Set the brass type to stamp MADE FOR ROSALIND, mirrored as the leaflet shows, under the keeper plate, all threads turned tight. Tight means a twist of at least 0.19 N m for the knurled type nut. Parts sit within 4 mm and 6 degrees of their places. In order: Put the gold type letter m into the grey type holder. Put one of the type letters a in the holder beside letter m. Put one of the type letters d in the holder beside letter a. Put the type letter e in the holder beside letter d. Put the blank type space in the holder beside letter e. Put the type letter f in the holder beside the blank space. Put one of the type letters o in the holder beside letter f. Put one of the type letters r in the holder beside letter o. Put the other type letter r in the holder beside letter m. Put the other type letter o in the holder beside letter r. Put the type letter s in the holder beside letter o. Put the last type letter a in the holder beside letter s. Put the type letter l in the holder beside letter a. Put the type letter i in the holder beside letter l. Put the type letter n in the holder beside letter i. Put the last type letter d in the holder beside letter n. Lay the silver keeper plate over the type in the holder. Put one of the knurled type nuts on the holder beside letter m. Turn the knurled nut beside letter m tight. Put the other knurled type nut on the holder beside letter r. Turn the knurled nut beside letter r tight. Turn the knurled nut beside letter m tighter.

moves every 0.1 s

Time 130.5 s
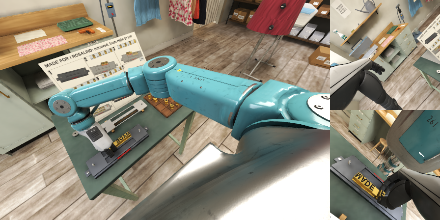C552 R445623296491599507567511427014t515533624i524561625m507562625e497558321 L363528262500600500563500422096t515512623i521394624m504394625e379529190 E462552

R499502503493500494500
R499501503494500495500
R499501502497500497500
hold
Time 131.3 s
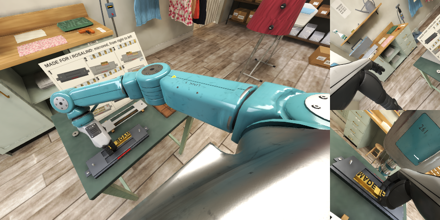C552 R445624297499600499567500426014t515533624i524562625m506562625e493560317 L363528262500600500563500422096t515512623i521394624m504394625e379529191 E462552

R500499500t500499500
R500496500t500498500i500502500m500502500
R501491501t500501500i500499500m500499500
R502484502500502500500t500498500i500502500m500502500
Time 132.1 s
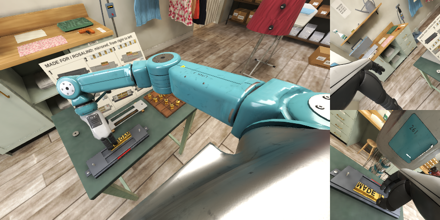C552 R448616302500600500548500412024t514527625i524566625m507567625e502557326 L363528262500600500563500422096t515512623i521394624m504394625e379530191 E462552

R519500531499540500500i500501500
R520500532500541500500e555500528
R520500532500541500500e556498523
R519500532500542500500e556498517
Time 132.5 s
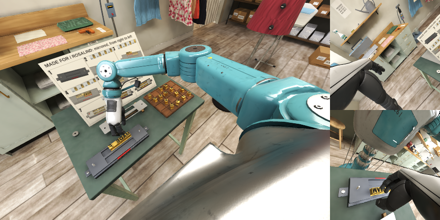C552 R456616316499600500489500401026t515526625i524567625m507567625e525557338 L363528262500600500562500422096t515512623i521394624m504394625e379529190 E462552

R520501532499542500500e555498512
R520501532499542500500e554496507
R520501532500542500500e551495503
R520500532500541500500e548493500
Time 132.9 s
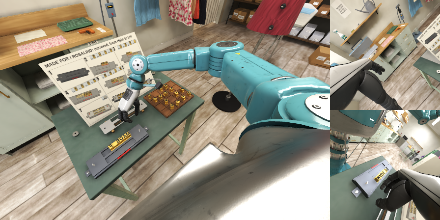C552 R465616330500600500432500427026t515526625i524567625m507567625e548556342 L363528262500600500562500422096t515512623i521394624m504394625e379530190 E462552

R520500531500541500500e543491498
R519500532500542500500e538490496
R519500532499542500500e533490495
R520500531499542500500
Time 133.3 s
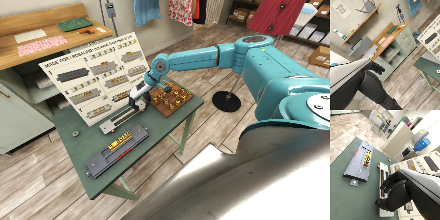C552 R473616344500600500402500481026t515526625i524567625m507567625e565551341 L363528262500600500563500422096t515512623i521394624m504394625e379530190 E462552

R520500531500542500500
R519500532500542500500
R519501531500541500500
R516500528500536500500
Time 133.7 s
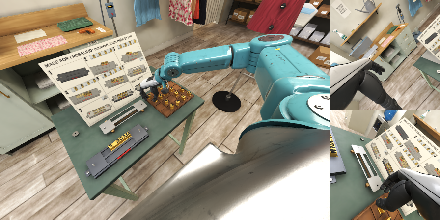C552 R481616358500600500409500541026t515526625i524567625m507567625e573550338 L363528262500600500563500422096t515512623i521394624m504394625e379529190 E462552

R513500522500528500500
R508501514500517500500
R503502505500508500500
R501502501
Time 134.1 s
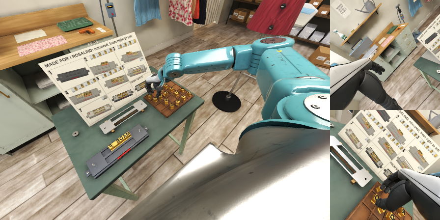C552 R485617364499600499424500565026t515526625i524567625m507567625e574551338 L363528262500600500563500422096t515512623i521394624m504394625e379530190 E462552

R500503500
hold
R500502500
hold
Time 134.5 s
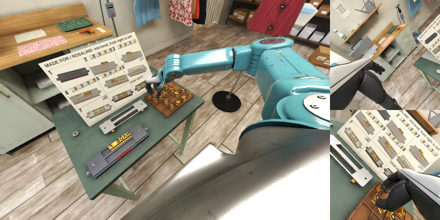C552 R485618364500600499424500565026t515526625i524567625m507567625e574552338 L363528262500600500563500422096t515512623i521394624m504394625e379529190 E462552

hold
hold
R500502500
R500505500
R500511500501501500500
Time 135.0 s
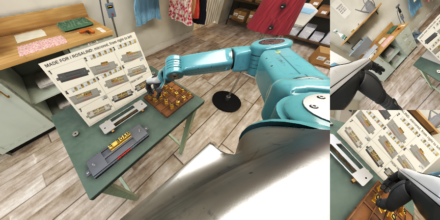C552 R485619364500600499424500565026t515526625i524567625m507567625e574552338 L363528262500600500563500422096t515512623i521394624m504394625e379529191 E462552

R499515500
R499513500
R500510500t500504500i500498500m500497500
R500506500t500506500i500495500m500495500
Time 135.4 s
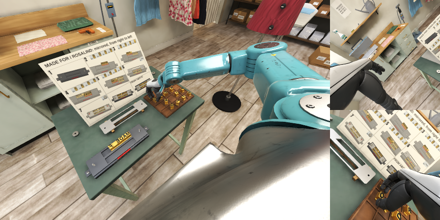C552 R485624364500600500425500566025t515527625i524567625m507567625e573555338 L363528262500600500563500422096t515512623i521394624m504394625e379530190 E462552

R500503500m500495500
Rt500505500i500495500m500495500
R500501500t500503500i500495500m500495500
Rt500500499i500497500m500501500
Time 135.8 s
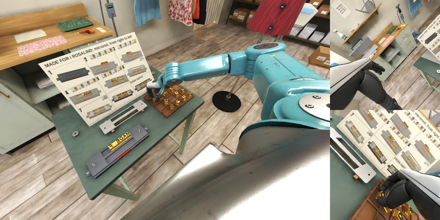C552 R485625365500600500425499566015t515531625i524561626m507561626e573555338 L363528262500600500563500422096t515512623i521394624m504394625e379530191 E462552

Rt500505498i499499499m500499499
Rt501510497i499498499m499497498
R500497500t501512497i499496499m499495498
R500491500i499495498e500493501
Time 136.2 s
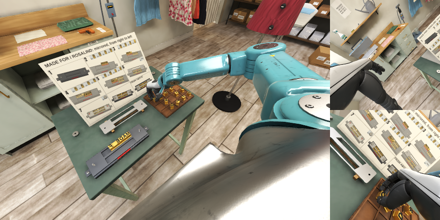C552 R485625364500600500425500566014t516533624i524562626m506562625e573555338 L363528262500600500563500422096t515512623i521394624m504394625e379530190 E462552

R499483499t500508498i499495498
R498477496500500499500t500506499i499496499m500496499
R492482488
R485490477499501499500t500507498m500497499
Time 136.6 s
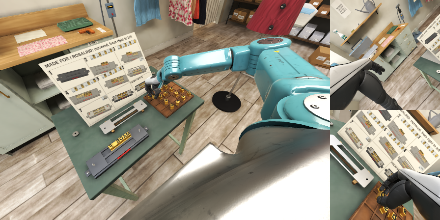C552 R483617362501600500425500566014t515532625i524561626m506561625e573552338 L363528262500600500563500422096t515512623i521394624m504394625e379530190 E462552

R478496467498501498500
R474499460498501498500
R472500457498501498500t500509497m500496498e467506507
R471500456498501498500i499495498e462507506
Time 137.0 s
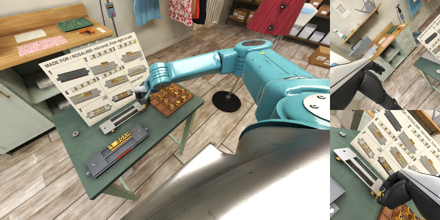C552 R473616345503600497426504567014t515533624i524561626m506561625e562554341 L363528262500600500563500422096t515512623i521394624m504394625e379530190 E462552

R471499456498501498500t500510497m500495498e459508504
R472500456498502498500e458508502
R472500457e456508499
R472500457498501498500e455508496
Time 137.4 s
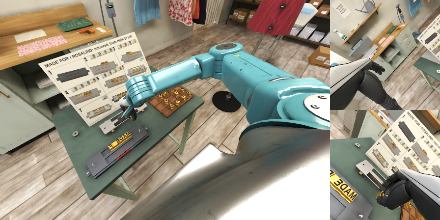C552 R461616326506600495428507569013t515533624i523561625m506561625e544558341 L363528262500600500563500422096t515512623i521394624m504394625e379529190 E462552

R472500456498501498500e453508492
R472500456498501498500e453508489
R473501457498501498500e453508485
R473500458498501498500e455507482
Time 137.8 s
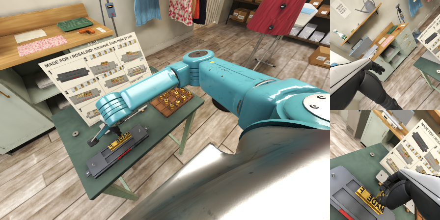C552 R450616307509599492429512570013t515533624i523561625m506561625e523561336 L363528262500600500563500422096t515512623i521394624m504394625e379529191 E462552

R476500464498501499500e462505482
R482500471
R490501483
R495501493499500500500t500508498i500496499m500496499
